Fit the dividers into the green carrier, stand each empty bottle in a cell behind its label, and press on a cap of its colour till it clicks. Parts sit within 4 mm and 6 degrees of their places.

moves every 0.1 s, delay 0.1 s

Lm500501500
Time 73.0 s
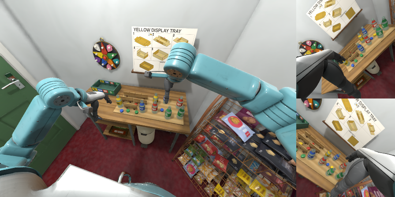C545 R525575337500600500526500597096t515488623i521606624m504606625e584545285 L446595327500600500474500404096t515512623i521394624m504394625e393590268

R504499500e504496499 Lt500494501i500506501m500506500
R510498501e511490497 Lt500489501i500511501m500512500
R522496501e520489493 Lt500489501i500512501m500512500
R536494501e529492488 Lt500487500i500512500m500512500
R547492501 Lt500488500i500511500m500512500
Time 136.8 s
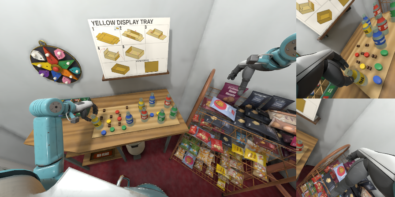C544 R597562339500600500526500597096t515488623i521606624m504606625e617554261 L423614334501600503476503403031t515476624i521430626m504430625e420610254

Lt500496500i500506500m500505500
Lt500496500i500506500m500505500
Lt500496500i500506500m500505500
Lt500501500i500501499m500505500
Li500500499m500505500
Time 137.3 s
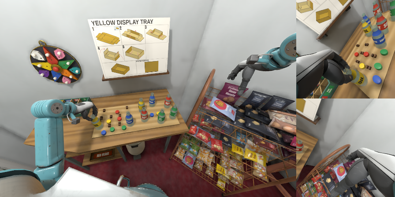C544 R597562339500600500526500597096t515488623i521606624m504606625e617554261 L423615334501600503475503403018t515470625i521438626m504438625e420610254

Lt500496499i500504499m499500500
Lt501489497i500508498m500500499
hold
Lt501489497i500508498m500502499
Lt501489498m500503499
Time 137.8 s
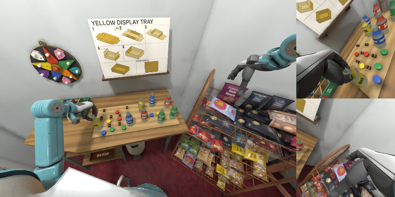C544 R597562339500600500526500597096t515488623i521606624m504606625e617554261 L423615334501600503476503403016t515470624i521439625m504439625e420610254

Li499509498
Lt501489497i499509497
L500497500t501488497
L500493500i499509497
L495484502500499500500t502487496
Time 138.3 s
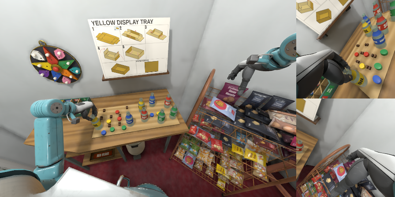C544 R597562339500600500526500597096t515488623i521606624m504606625e617554261 L423614334501600503476503403015t514470625i522440626m504439625e420610254

L487474506500496500500
L475470512500491500500t502486496i499510497m500503499e474486522
L463473518500486500500t502485495i499512496m500504498e471483522
L454479521500484500500
L451483523500483500500t503485496
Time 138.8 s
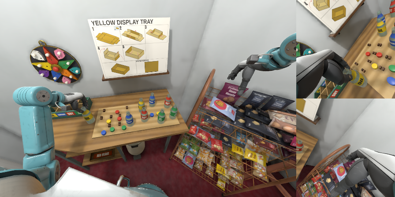C544 R595563339500600500526500597096t515488623i521606624m504606625e616554261 L406601340501600503493503400015t515469624i521439626m504439625e407603265

L450487524500482501500
L449491524501481501500
L449494524501481501500
L449496524501481501500
L449497524500481501500
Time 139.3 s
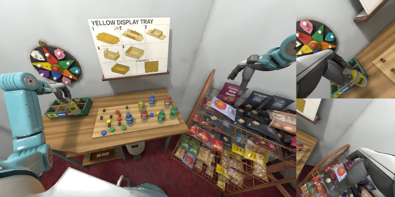C544 R595563339500600500526500597096t515488623i521606624m504606625e616554261 L382597351500600503523503403015t515469624i521439626m504439625e401596273

L448499524500481501500
L448499524501481501500
L449500524501481501500
L449500525501481501500
L449500525500481501500
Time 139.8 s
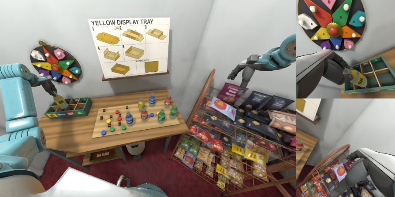C544 R595563339500600500526500597096t515488623i521606624m504606625e616554261 L353596365499600502557502418015t515469624i521439626m504439625e394581286

L452501523500483501500
L459502519500486501500
L471503514501489502500
L484505508501494502500
L494505504
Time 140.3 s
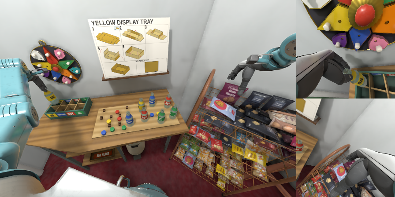C544 R595563339500600500526500597096t515488623i521606624m504606625e616554261 L335597373498600502574502433015t515469624i521439626m504439625e392566296

hold
L500501501t502486495m501503499
hold
hold
hold
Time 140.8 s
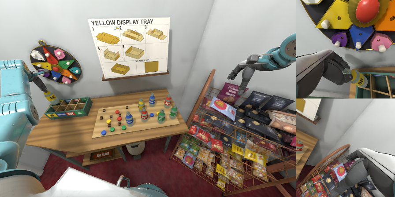C544 R595563339500600500526500597096t515488623i521606624m504606625e616554261 L334598374497600502574503433015t515469624i521439626m504439625e392565297

L500501501501500499500
L500502501502500499500
L500502501502500498500
L500503501502500498500
L500507501
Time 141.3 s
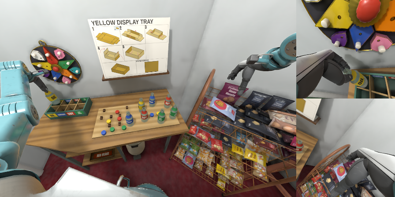C544 R595563339500600500526500597096t515488623i521606624m504606625e616554261 L334599374500600504574503433015t515469624i521439626m505439625e392565297

L500513500
L500520500
L500525500
L500525500
L500523499
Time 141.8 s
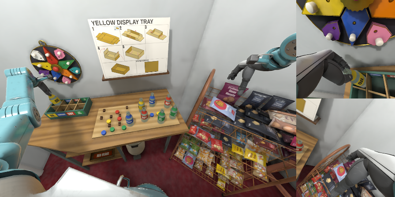C544 R595563339500600500526500597096t515488623i521606624m504606625e616554261 L334608374500600505574503433015t515469624i521439626m505439625e393567296

L501517499
L501510500t502486496i499513495m500503499
L500504500
Lt501489498i499510497m500502500
Lt500496499i500503499m500501500
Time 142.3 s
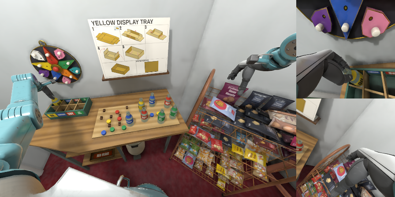C544 R595563339500600500526500597096t515488623i521606624m504606625e616554261 L334614374500600505574503433015t515470624i521440626m504439625e394569296

Lt500500499i500499500m500499500
Lt500501500i500498500m500498500
Lt500501500i500498500m500497500
L500500500t500502500i500497500m500497500
Lt500505500i500493500m500494500
Lt500508500i500490500m500492500
Li500492500m500493500
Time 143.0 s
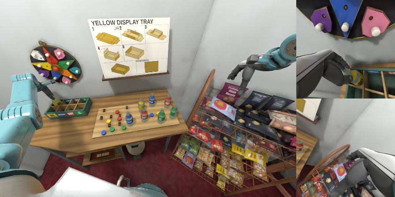C544 R595563339500600500526500597096t515488623i521606624m504606625e616554261 L334615374500600505574503433023t515473624i521435626m504435625e394569296

Li500496500
Lt501500500
hold
L501500499t500494500i500507499m500505500
L502499497t500495500
L502499497t500495500i500506500m500505500
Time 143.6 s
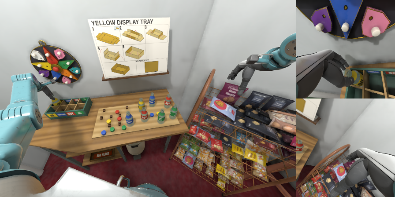C544 R595563339500600500526500597096t515488623i521606624m504606625e616554261 L334614374500600505574503433034t515478624i521429626m504429625e394569296

Lt500496500i500504500m500505500
Lt500496500i500504500m500505500
Lt500496500i500505500m500505500
Lt500496500i500505500m500505500
Lt500501500i500499500m500505500
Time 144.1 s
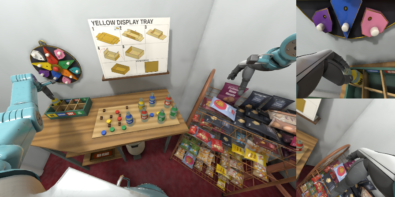C544 R595563339500600500526500597096t515488623i521606624m504606625e616554261 L335614373500600505574503433019t515471624i521437625m504438625e394571295

L500500499m500505500
Lt500495499i500504499m500501499
Lt501488497i500508498m500501498
Lt500489498m500500499
Lt500490497m500502499
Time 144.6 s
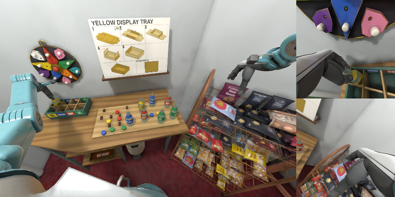C544 R595563339500600500526500597096t515488623i521606624m504606625e616554261 L335614373500600505574503433016t515470624i521439625m504440625e394571294

Lt501490497i499507498m500503499
hold
hold
hold
L500498500
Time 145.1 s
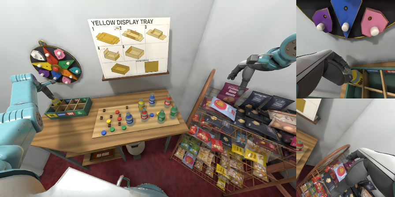C544 R595563339500600500526500597096t515488623i521606624m504606625e616554261 L335614373500600505574503433015t515470624i521438625m504440625e394571294

L500496501t501489498i500508498
L498496502t501489497
L497498502i500509497
Li499509497m500504499
Lt501488497
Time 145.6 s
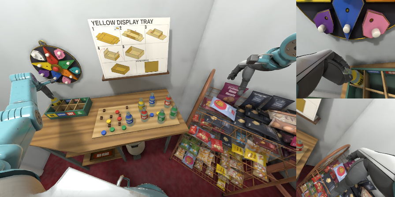C544 R595563339500600500526500597096t515488623i521606624m504606625e616554261 L334613374500600505574503433015t515469624i522439626m504440625e393569295

Lt501487496i499509497m500504498
Lt501486496i499510497
hold
hold
L500500501
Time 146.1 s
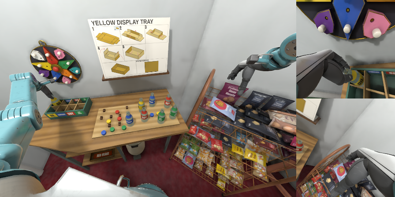C544 R595563339500600500526500597096t515488623i521606624m504606625e616554261 L334613374500600505574503433015t515470624i521439626m504441625e393569295

L499501501
L499503501
L500504500
hold
Lt501489497i500508497m500503499
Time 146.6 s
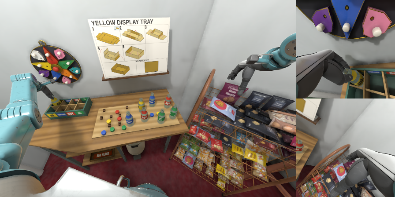C544 R595563339500600500526500597096t515488623i521606624m504606625e616554261 L334614374500600505574503433015t515470624i521439626m504441625e393568296

Lt500496499i500503499m500501500
L500500500t500501500i500499500m500499500
Lt500501500i500499500m500499500
Lt500502500i500498500m500498500
Lt500502500i500498500m500497500
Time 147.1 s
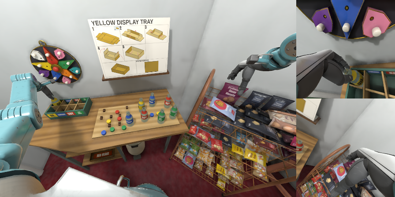C544 R595563339500600500526500597096t515488623i521606624m504606625e616554261 L334614374500600505574503433018t515471624i521437626m504439625e393568296

Lt500506500i500493500m500492500
Lt501507500i500491500m500490500
Lt501505500
hold
Li500499500
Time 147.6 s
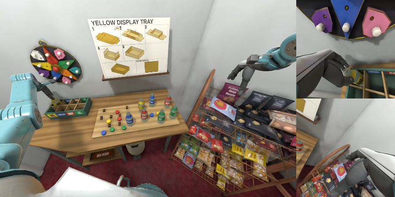C544 R595563339500600500526500597096t515488623i521606624m504606625e616554261 L334614374500600505574503433034t515478624i521429626m504430625e393568296

hold
L500497500
L500492500
L502483500
L505473499500501500500
L516472497500503500500
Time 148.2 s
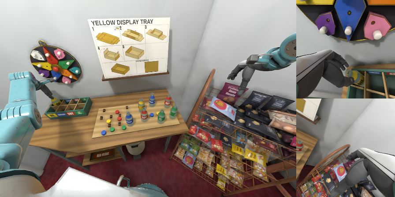C544 R595563339500600500526500597096t515488623i521606624m504606625e616554261 L334611374500600505574503433035t515478624i521428626m504428625e393568296

L532480494500505500500
L546490492500507500500
L554497490500509500500
L558500489499509500500
L559501488499509500500
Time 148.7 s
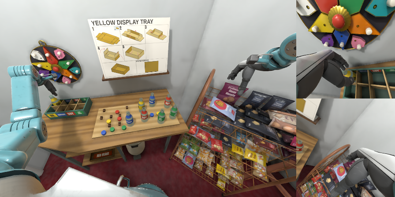C544 R595563339500600500526500597096t515488623i521606624m504606625e616554261 L352602371500600506567504426035t515478624i521428626m504428625e396581289

L559500489499510499500
L559500490499510499500
L560500491499510500500
L560501492499509500500
L560501494499509500500
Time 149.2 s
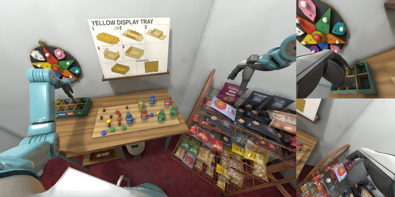C544 R595563339500600500526500597096t515488623i521606624m504606625e616554261 L385601365500600505552504415035t515478624i521428626m504428625e407595282

L559500495499510500500
L559500496500510500500
L559500497500509499500
L560500499499509500500
L560499501499510500500
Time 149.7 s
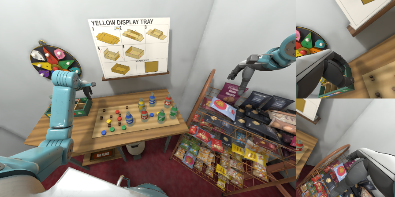C544 R595563339500600500526500597096t515488623i521606624m504606625e616554261 L416602362500600504538504408035t515478624i521428626m504428625e417600283

R500500500 L559499502500510500500
L559500502500509500500
L559500504500509500500
L559500506499509500500
L559500506499510500500
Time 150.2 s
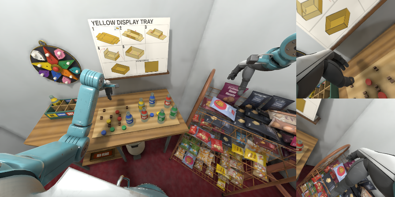C544 R595563339500600500526500597096t515488623i521606624m504606625e616554261 L447601364500600504522504402035t515478624i521428626m504428625e431600289

L559500506500510500500
L559499506500509500500e521491514
L559499506500509500500e514487518
L552504506500509500500e510488515
L542513505500507499500e506492510
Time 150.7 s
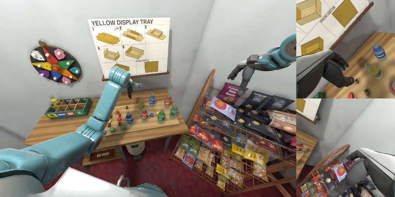C544 R597562339500600500526500597096t515488623i521606624m504606625e617554261 L477600367499600503506503400035t515478624i521428626m504428625e442596296

L528517503500505499500e500496504
L513516501e497500499
L503511500
hold
hold
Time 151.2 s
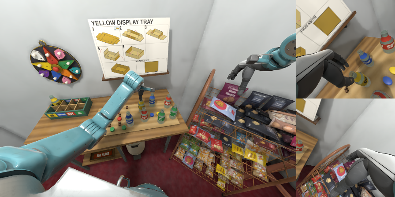C544 R597562339500600500526500597096t515488623i521606624m504606625e617554261 L490607368500600503499503400035t515478624i521428626m504428625e443594298

hold
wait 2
L500505500
L500510500
L500514500
L500515500t500497500i500504500m501503500
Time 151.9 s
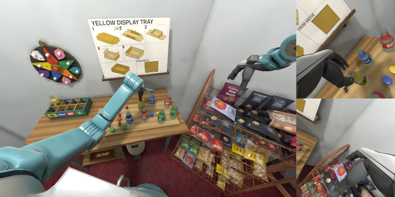C544 R597562339500600500526500597096t515488623i521606624m504606625e617554261 L490609368500600503499503400035t515478624i521428626m504428625e443595297

L500512500t500495500i500506500m501505500
L500509500t500495500i500506500
Lt500496500i500506500m500505500
Lt500496500i500506500m500505500
Lt500496500i500506500m500505500
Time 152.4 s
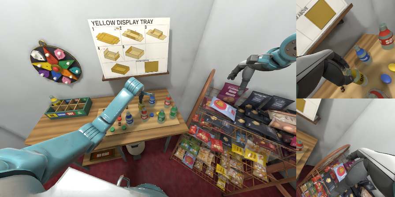C544 R597562339500600500526500597096t515488623i521606624m504606625e617554261 L490615368500600503499503400025t516474624i521434626m504433625e442596295

Lt500496500i500506500m500505500
Lt500501500i500501499m500505500
Lm500505500
Lm500505500
Lt500496500i500502500m500500499
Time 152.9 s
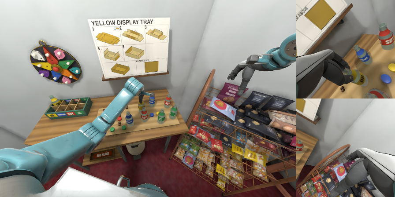C544 R597562339500600500526500597096t515488623i521606624m504606625e617554261 L490615369500600503499503400018t515473625i521438625m504441625e442596295

Lt500490498i499506499m500500499
Lt500486496i499507498m500501498
Lt501489497m500503499
Li500508498m500504499
Lt501490498
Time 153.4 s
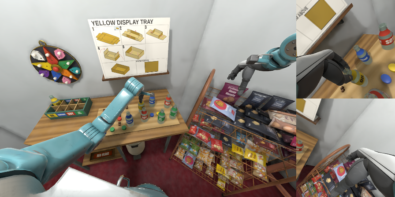C544 R597562339500600500526500597096t515488623i521606624m504606625e617554261 L490615369500600503499503400016t515470624i521439625m504440625e442596295

L500497500
L500493500
L495485500500499500500
L486477499500498500500
L472476498500496500500t502488497
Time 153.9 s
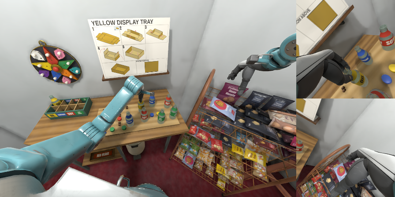C544 R597562339500600500526500597096t515488623i521606624m504606625e617554261 L489612368500600503499503400015t515471625i521440626m504441625e442596296

L457482498500495500500t502487496i499509497m500504498
L448489497500493500500t502485496m500505498
L444491497500493500500i499510497
L444491497499493500500i499510496
L444491497499492500500
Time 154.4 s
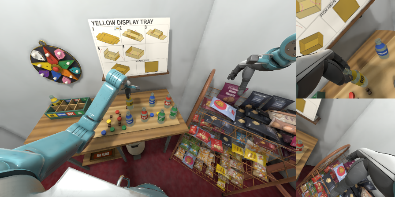C544 R597562339500600500526500597096t515488623i521606624m504606625e618554261 L464603367500600504510504401015t515470624i521440626m504441625e427595293

L444492497500492501500
L444492497500493501500
L444492497500493500500e468493489
L444491497500492500500
L444491497500492501500
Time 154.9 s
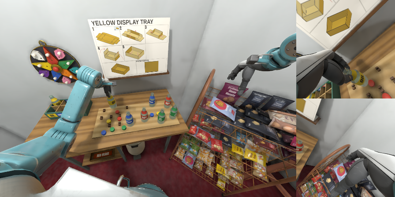C544 R597562339500600500526500597096t515488623i521606624m504606625e617554261 L438599366500600503522503402015t515471625i521440625m504442625e414593289

L444492497500493501500
L444492497500493500500
L444492497500492500500
L444493497500492500500
L444493497500493501500
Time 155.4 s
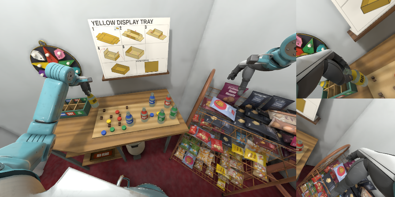C544 R597562339500600500526500597096t515488623i521606624m504606625e617554261 L408595364499600503535503406015t515471625i521440625m504442625e401589283

L444494497500493501500
L444494497500492501500
L444495496500492500500
L444495496500492500500
L444497497500493501500
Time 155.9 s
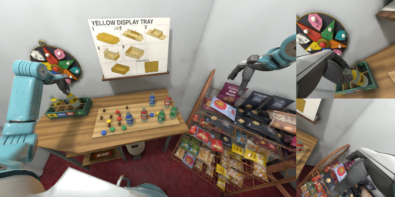C544 R597562339500600500526500597096t515488623i521606624m504606625e617554261 L379592362499600503547503412015t515471625i521440625m504442625e393584279

L444497497500493501500
L444499497500492501500
L444499497500492501500
L450504497500493501500
L460512498500495501500
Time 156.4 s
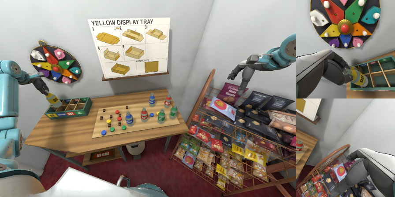C544 R597562339500600500526500597096t515488623i521606624m504606625e617554261 L347591360498600502560503420015t515471625i521440625m504442625e386574280

L475517499500497501500
L489516500
L497510500
L500505500
hold
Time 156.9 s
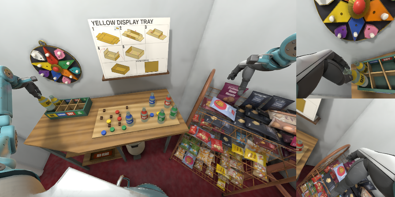C544 R597562339500600500526500597096t515488623i521606624m504606625e618554261 L337597360498600502563503422015t515471625i521440625m504442625e385573280

hold
hold
hold
L501502501
L501505503
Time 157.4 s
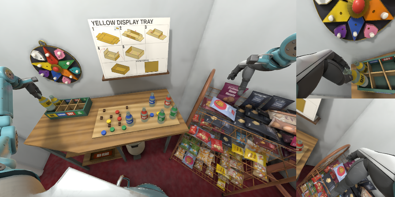C544 R597562339500600500526500597096t515488623i521606624m504606625e617554261 L337598360497600502563503422015t515471625i521440625m504442625e385574280

L500509502501500500500
L500513501
L500520499
L500525499
L500526500
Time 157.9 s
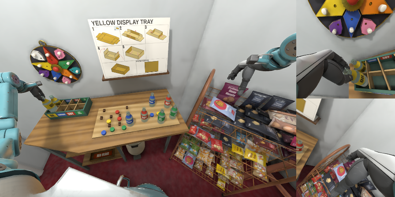C544 R597562339500600500526500597096t515488623i521606624m504606625e617554261 L338605361498600503563504422015t515471625i521440625m504442625e387576279

L499523500
L500517500
L500510500
L500503500
Lt501489497i500508498m500503499
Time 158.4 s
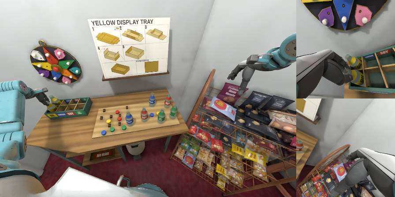C544 R597562339500600500526500597096t515488623i521606624m504606625e617554261 L338614361497600503563504422015t515471625i521440625m504442625e389580278

Lt500496499i500503499m500501499
Lt500501500i500499500m500499500
Lt500501500m500499500
Lt500502500i500498500m500498500
Lt500502500i500498500m500497500
Lt500505500i500494500m500492500
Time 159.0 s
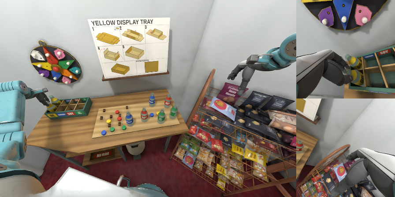C544 R597562339500600500526500597096t515488623i521606624m504606625e617554261 L338614361497600503563504422020t515473625i521438625m504439625e389580278

Lt501507500i500491500m500489500
Lt501505500i500492500
Lt500502500
hold
hold
L500494500
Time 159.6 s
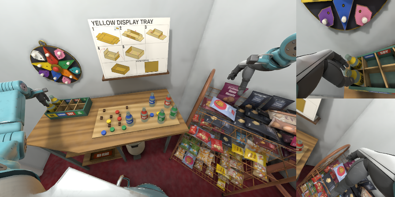C544 R597562339500600500526500597096t515488623i521606624m504606625e617554261 L338614361497600503563504422036t515479625i521428625m504428625e389580278

L501488500
L503478499
L507471499500502500500
L521475497500506500500
L536484495500510500500
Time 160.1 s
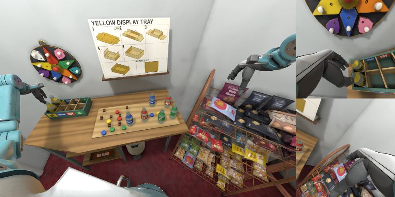C544 R597562339500600500526500597096t515488623i521606624m504606625e617554261 L340604360497600503561504421036t515479625i521428625m504428625e387578278

L548493492499513499500
L553497491499514499500
L557501491499515499500
L557501491500516500500
L557500491500516499500
